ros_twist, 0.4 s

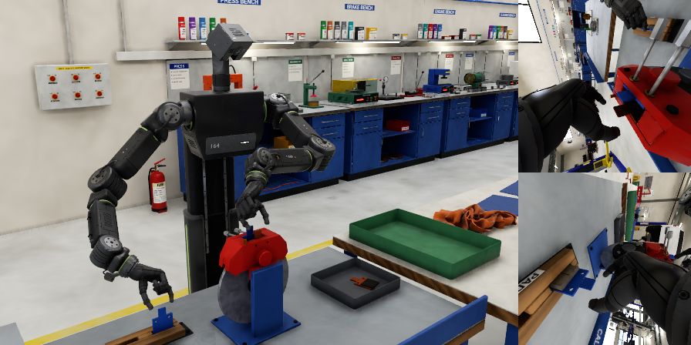R 512 -389 869, 70 11 -70, -16 99 0, 31, tips 13 9 105, 13 69 105, 5 36 63, -8 34 55, -18 33 50. L 587 -133 1071, 70 12 -71, -16 99 0, 31, tips 12 -9 104, 12 -69 105, 6 -37 62, -8 -34 55, -19 -34 49. Base. Camera 1657 -660 1526, -87 43 -25, 45 89 -2

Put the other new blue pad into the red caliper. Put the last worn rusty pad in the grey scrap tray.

right_twist: {linear: {x: 0.000, y: 0.000, z: 0.000}, angular: {x: 0.00, y: 0.00, z: 0.00}}
right_gripper: {position: 0.030}
right_thumb: {thumb_x: 0.000, thumb_y: 0.000, thumb_z: 0.000}
right_index: {index_x: 0.000, index_y: 0.000, index_z: 0.000}
right_middle: {middle_x: 0.000, middle_y: 0.000, middle_z: 0.000}
right_ring: {ring_x: 0.000, ring_y: 0.000, ring_z: 0.000}
right_little: {little_x: 0.000, little_y: 0.000, little_z: 0.000}
left_twist: {linear: {x: 0.000, y: 0.000, z: -0.001}, angular: {x: 0.00, y: 0.00, z: 0.00}}
left_gripper: {position: 0.031}
left_thumb: {thumb_x: 0.000, thumb_y: 0.000, thumb_z: 0.000}
left_index: {index_x: 0.000, index_y: 0.000, index_z: 0.000}
left_middle: {middle_x: 0.000, middle_y: 0.000, middle_z: 0.000}
left_ring: {ring_x: 0.000, ring_y: 0.000, ring_z: 0.000}
left_little: {little_x: 0.000, little_y: 0.000, little_z: 0.000}
cmd_vel: {linear: {x: 0.000, y: 0.000}, angular: {z: 0.000}}
